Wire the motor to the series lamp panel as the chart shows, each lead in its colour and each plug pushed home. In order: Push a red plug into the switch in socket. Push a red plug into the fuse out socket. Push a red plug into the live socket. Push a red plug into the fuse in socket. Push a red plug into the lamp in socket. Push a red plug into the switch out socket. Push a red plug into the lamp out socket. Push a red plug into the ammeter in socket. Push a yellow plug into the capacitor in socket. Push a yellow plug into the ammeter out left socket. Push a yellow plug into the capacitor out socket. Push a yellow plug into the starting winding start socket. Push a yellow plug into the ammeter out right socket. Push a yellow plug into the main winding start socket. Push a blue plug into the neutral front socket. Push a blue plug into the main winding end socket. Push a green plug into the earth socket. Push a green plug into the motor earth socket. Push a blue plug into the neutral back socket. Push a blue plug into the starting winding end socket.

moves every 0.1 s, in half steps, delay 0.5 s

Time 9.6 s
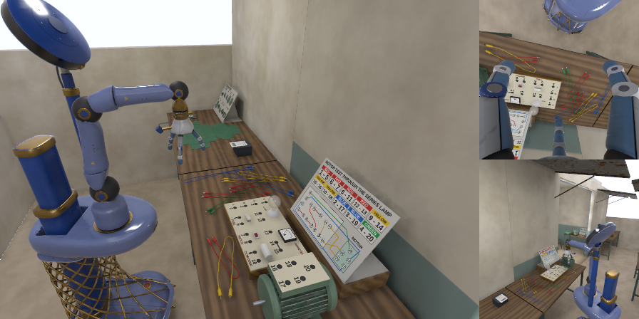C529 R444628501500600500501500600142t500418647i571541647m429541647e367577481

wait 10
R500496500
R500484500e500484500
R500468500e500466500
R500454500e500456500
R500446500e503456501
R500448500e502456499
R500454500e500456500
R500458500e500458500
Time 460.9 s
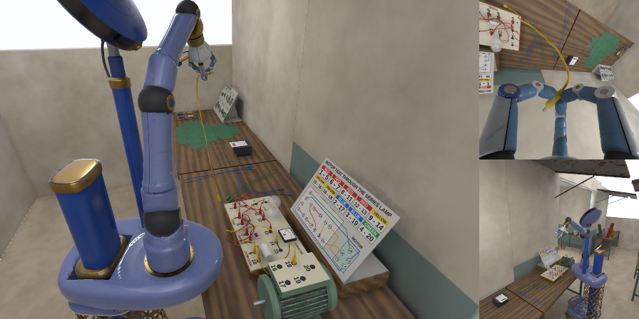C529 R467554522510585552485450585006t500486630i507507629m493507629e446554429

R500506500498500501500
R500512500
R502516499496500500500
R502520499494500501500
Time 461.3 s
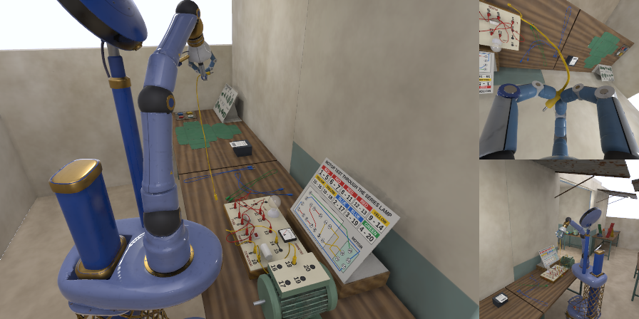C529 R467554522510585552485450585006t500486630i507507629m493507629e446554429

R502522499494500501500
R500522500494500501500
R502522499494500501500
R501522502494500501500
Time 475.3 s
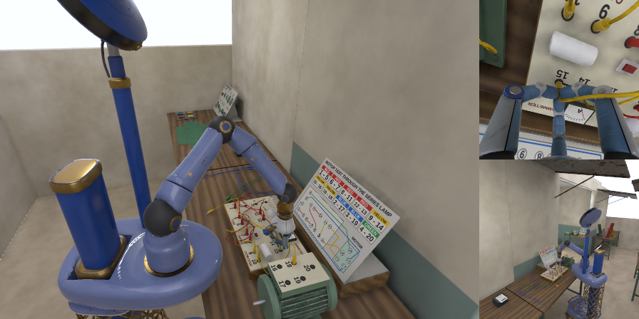C529 R545706451500600500488500599002t500490633i508505633m494503632e487588464

R500522500m516491485
R500520500
R500522500
hold
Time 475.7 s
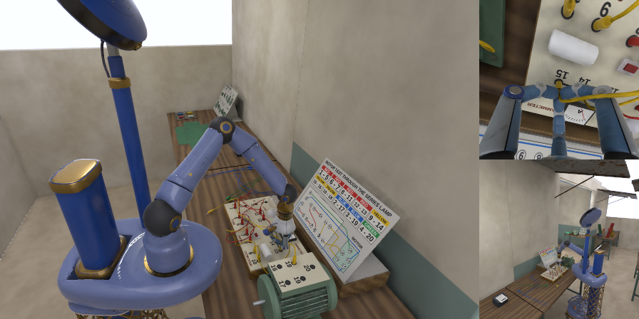C529 R545707451500600500488500599002t500490633i508506633m494503632e487589464

hold
Rt500518487i477485478m520488480e514500488
R497522499t500518486i476485477m521488478e528482460
Rt500519486e538472439
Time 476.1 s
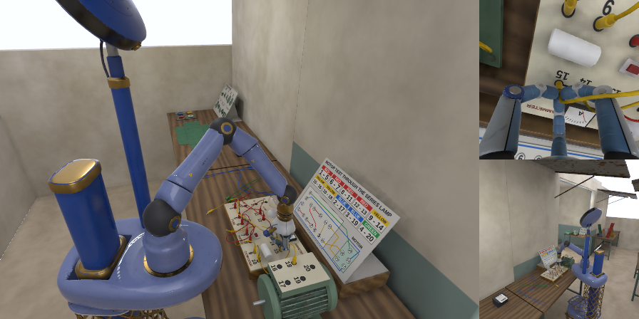C529 R545708451500600500488500599002t500490632i508506632m494503632e488590464

Rm522487478e542476434
Re540482435
Re540488438
Re538494439
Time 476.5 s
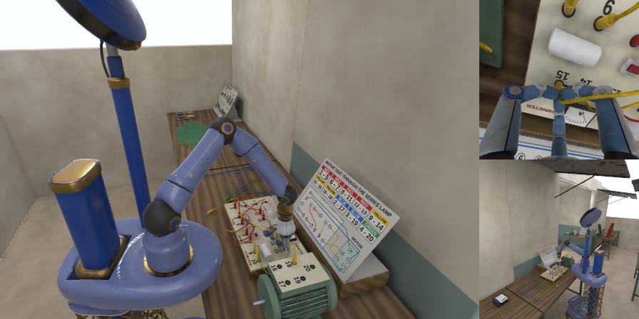C529 R545708451500600500487500599002t500490632i508506632m494504631e490587460

Re537498442
R498518501t500518486m521487478e533502446
R498510501t500512491i483489485m514491486e520500462
R498500501t500498498i498497495m500500496e507496478
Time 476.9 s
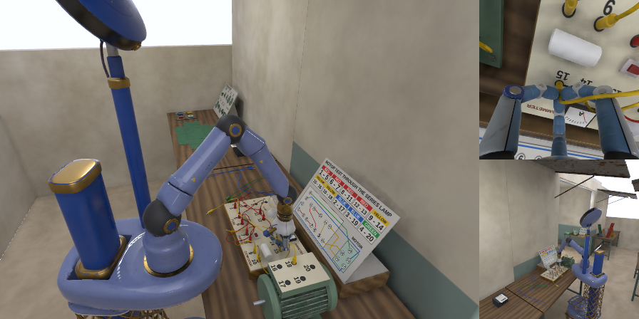C529 R545708451500600500487501599002t500490632i508506632m494504631e496581447

R498496501t500489501i509504500m488507501
Rt500487501i512506501m486509502
R499494498i512507502
R500494500t500497500i506503501m495503501
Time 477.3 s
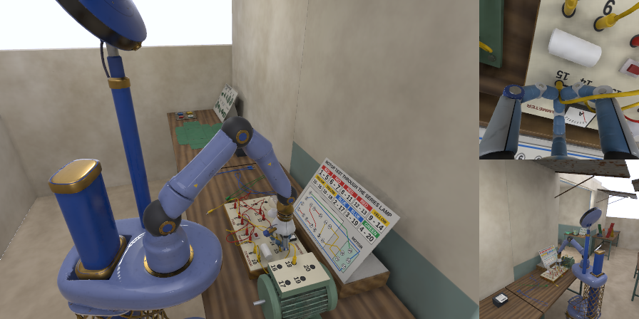C529 R545708451500600499487501599002t500490632i508506632m494503631e501579436

R500490500i501501500
R500482500
R499468498
R498454501
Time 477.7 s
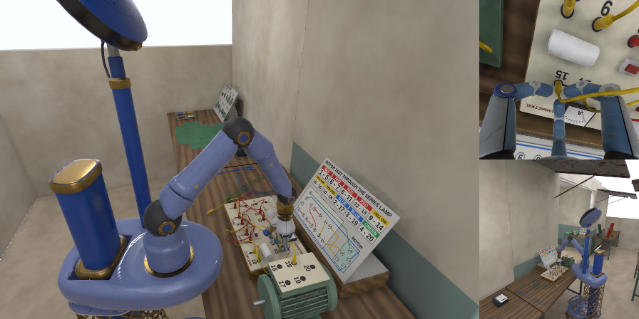C529 R545707451500600500487500599023t500479633i516510632m484510632e501579435

R492442506500508500500
R483434516500518500500
R468432529500534500500
R452438542500550500500
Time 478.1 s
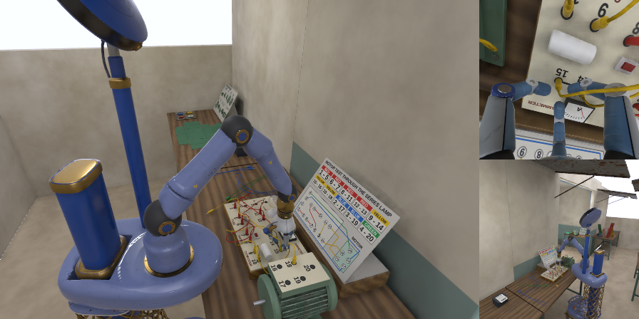C529 R545703451500600500488500599028t500478632i519512632m481511632e498576434

R438454554498566501500
R431468562499574503500
R430484564501578502500
R428494565500580500500
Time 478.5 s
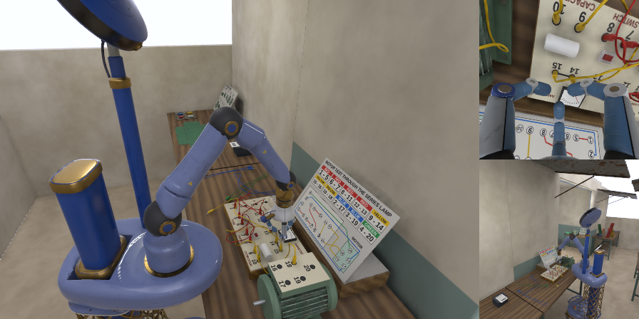C529 R541689454501600500501500600028t500478632i519512632m481511632e489568433

R429498567500580500500
R428500570500580500500
R433500570500580500500e453504539
R431500571501580502500e452506542
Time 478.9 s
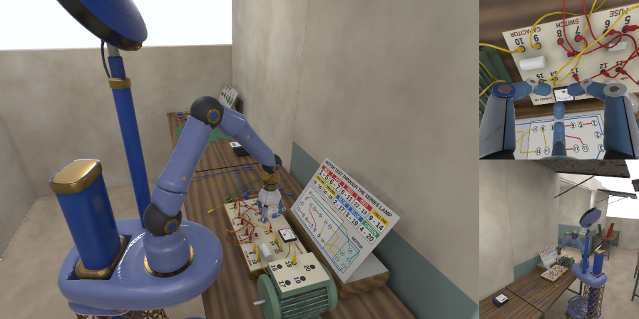C529 R529682465500600500545500589028t500478632i519512632m481511632e479564436

R428504570500580500500
R427508566500580500500
R423512564502580499500
R421516560502580499500
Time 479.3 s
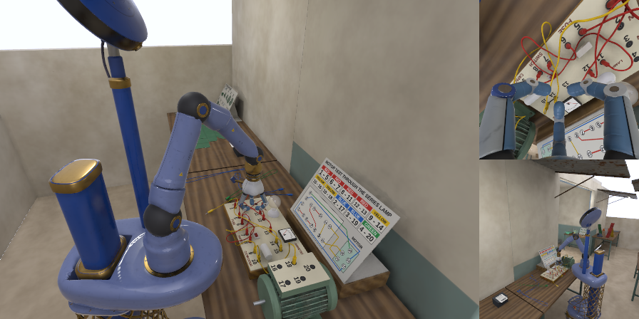C529 R512682482501600500591500542028t500478632i519512632m481511632e466563445

R421524556502580499500
R422530558502578499500
R428542556501574502500
R432558555501572502500
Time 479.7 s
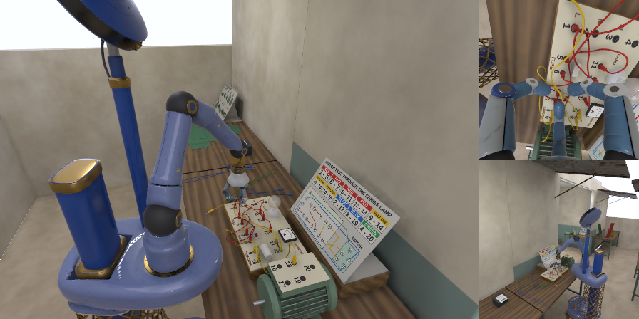C529 R496683496500600500599500485028t500478632i519512632m481511632e455565453

R439576551502564499500
R447588544502558499500
R460584535502546499500
R469574528503534501500e476558540
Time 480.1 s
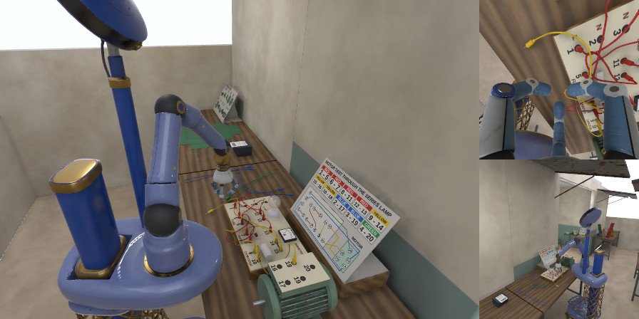C529 R479690508500600499574499433028t500478632i519512632m481511632e443571462

R480552518503522501500e485542526
R490530507502510499500
R498514501502504499500
hold
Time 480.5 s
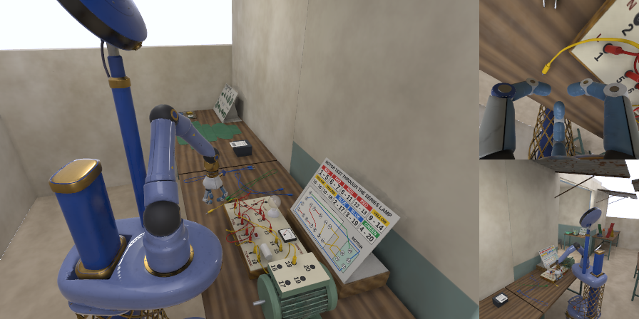C529 R468707518500600499540499408028t500478632i519512632m481511632e435585474

hold
hold
R500500500
hold
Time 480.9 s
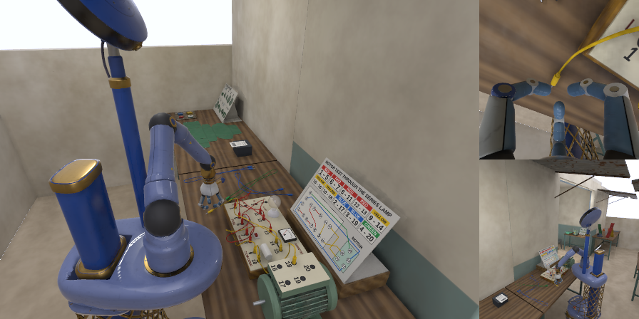C529 R465715520501600499530499405028t500478632i519512632m481511632e432591478

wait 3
Re520492499
Re530488497
R501504502503494496500
R501512502505482488500
R501524502507470478500
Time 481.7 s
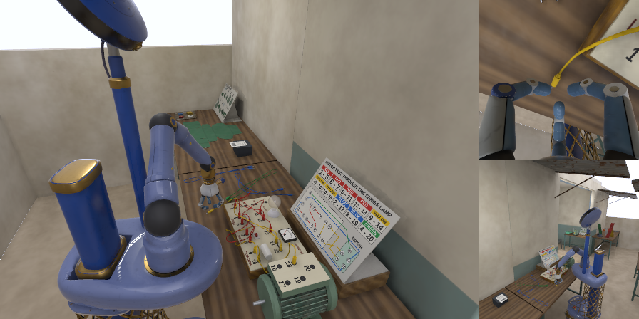C529 R465715521501600500530500405028t500478632i519512632m481511632e433591478

R502532504510464472500
R502532504509468475500
R501528502504480482500
R500522500502490492500
